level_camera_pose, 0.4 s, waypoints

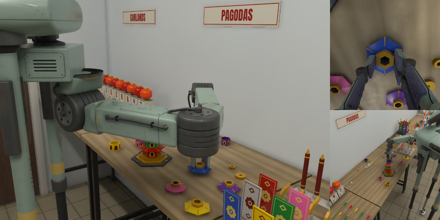R 127 465 999, 0 100 0, 94 0 33, 35. Base. Camera 507, 0 27 96, 100 -1 0
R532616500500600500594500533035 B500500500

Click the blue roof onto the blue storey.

R517582508500600500590500544000
